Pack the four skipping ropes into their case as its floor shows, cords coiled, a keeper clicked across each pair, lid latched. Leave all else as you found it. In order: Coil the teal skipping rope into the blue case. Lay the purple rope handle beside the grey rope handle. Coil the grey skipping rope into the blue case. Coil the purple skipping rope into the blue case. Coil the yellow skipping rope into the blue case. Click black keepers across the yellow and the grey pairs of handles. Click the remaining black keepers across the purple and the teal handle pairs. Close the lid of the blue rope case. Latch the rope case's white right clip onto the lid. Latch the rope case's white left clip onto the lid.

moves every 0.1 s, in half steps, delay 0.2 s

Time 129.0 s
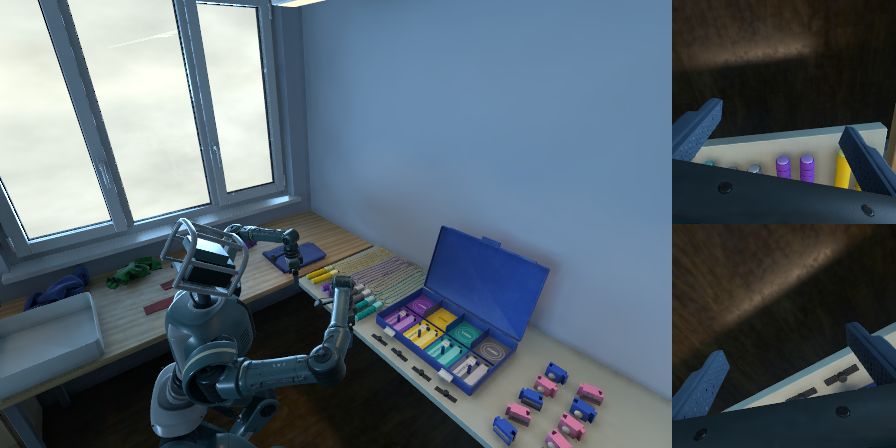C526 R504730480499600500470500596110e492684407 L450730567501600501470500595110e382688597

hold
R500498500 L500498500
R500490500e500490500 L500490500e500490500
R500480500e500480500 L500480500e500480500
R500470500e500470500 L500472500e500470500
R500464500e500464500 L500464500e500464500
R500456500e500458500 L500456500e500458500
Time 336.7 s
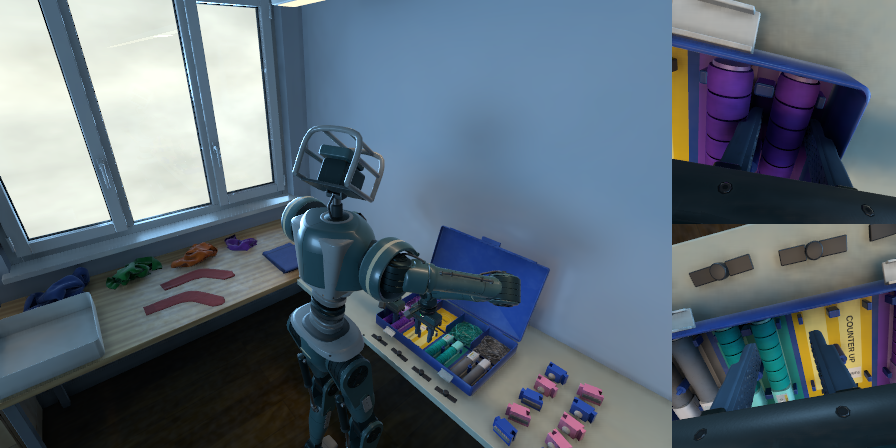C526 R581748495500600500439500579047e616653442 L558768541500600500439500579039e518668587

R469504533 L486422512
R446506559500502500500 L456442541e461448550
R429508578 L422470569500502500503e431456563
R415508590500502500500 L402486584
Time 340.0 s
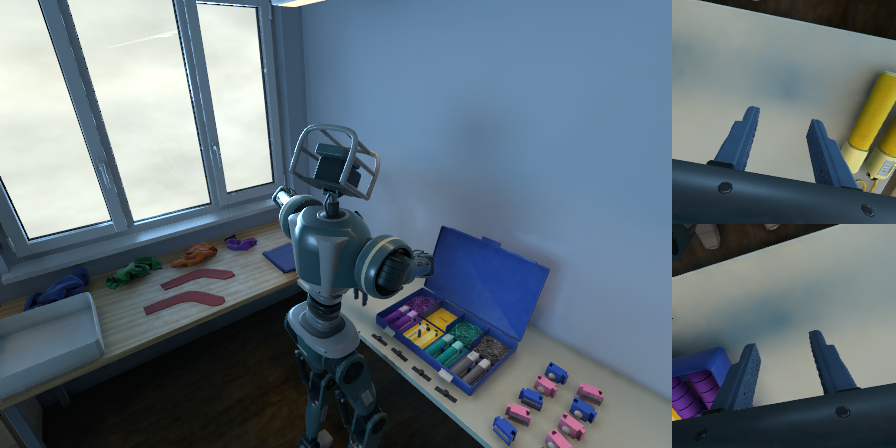C526 R524755557501600500443500582047e574673508 L497747597500600499444501583045e438647613

B500528499
B500530499
B500532499
B500534498
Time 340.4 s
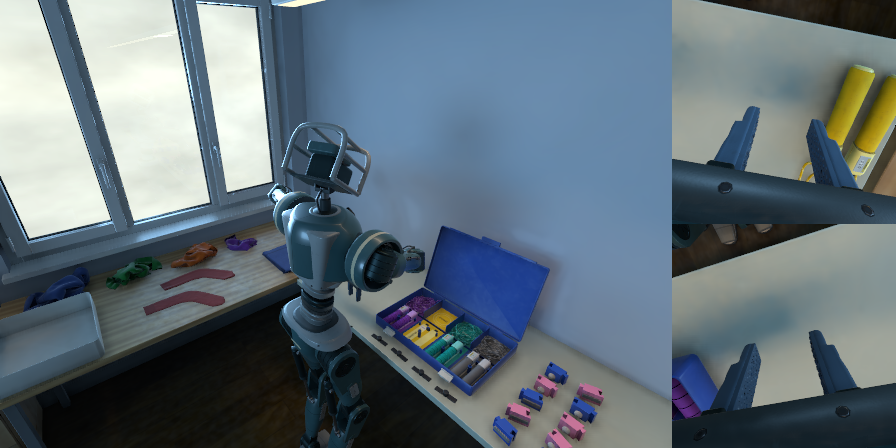C526 R517755566501600500443500582047e567673517 L490747606500600499444501583045e431647622

B500536498
B501537499
B501538499
B500539498
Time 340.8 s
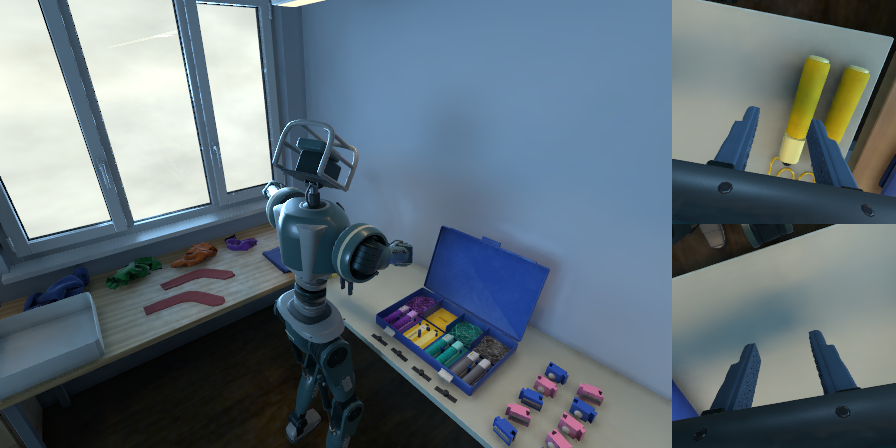C526 R508755578501600500444500583047e558673529 L481747618500600499444501583045e422647635

B500539498
B500539499
B500538499
B500536499
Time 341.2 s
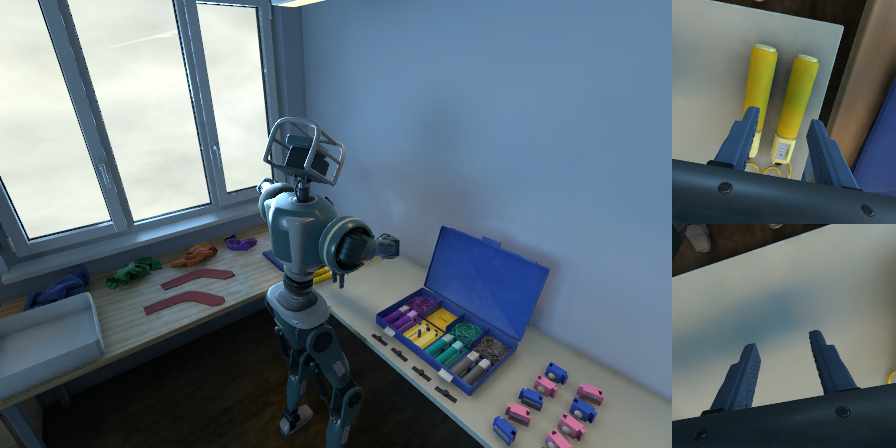C526 R498755592501600500444500583047e547673542 L471747632500600499445501583045e412647649

B500535498
B500534498
B500532499
B500530499
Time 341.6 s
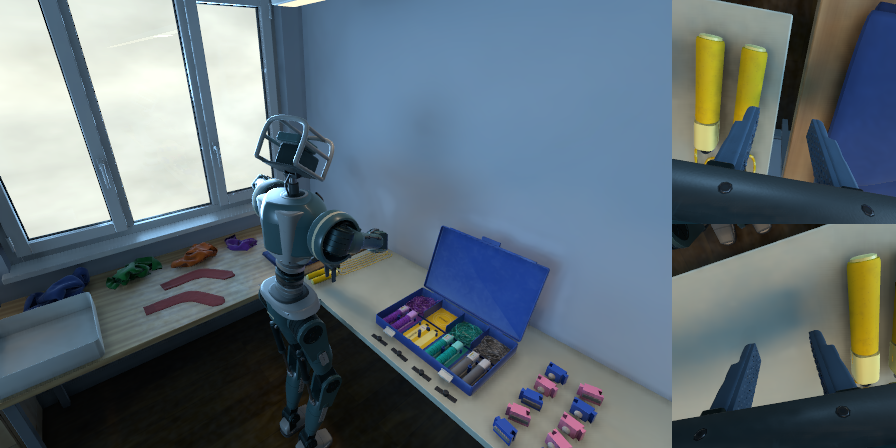C526 R489755604501600500444500583047e538673554 L462747644500600499445501583045e403647661

B500527499
B500524499
B500521499
B500518499
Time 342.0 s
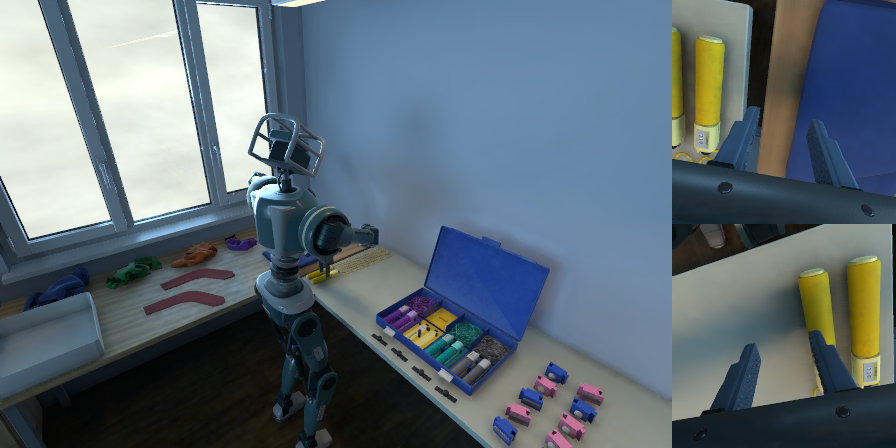C526 R482755613501600500445500583047e531673564 L455747654500600499445501584045e396647671

B500514500
B500510500
B500507500
hold
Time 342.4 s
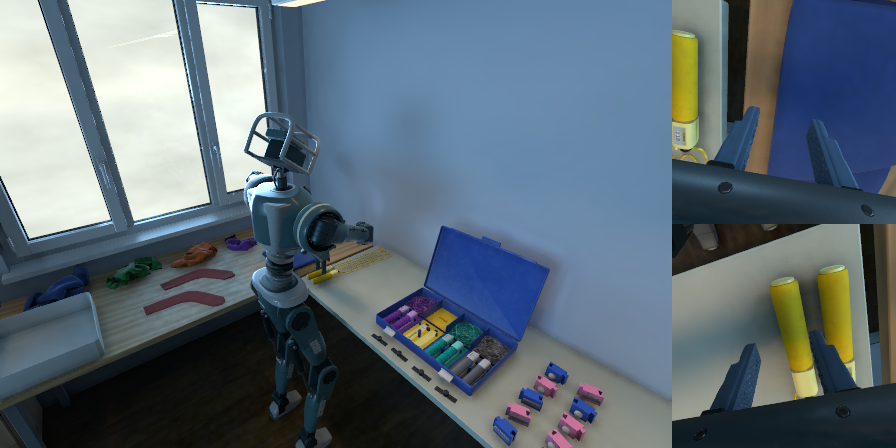C526 R478755619501600500445500583047e527673569 L451747659500600499445501584045e392647676

hold
hold
hold
hold
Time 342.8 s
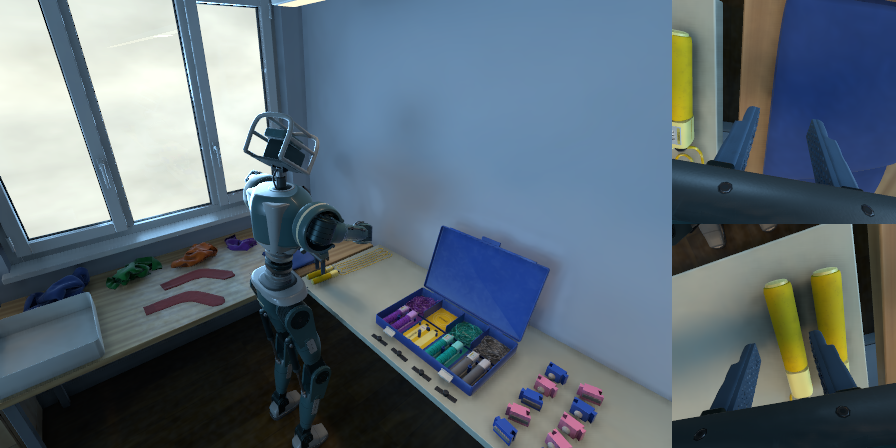C526 R477755619501600500445500583047e526673569 L451747659500600499445501584045e392647677

R498516502
R496534503
R494544501
R496546501
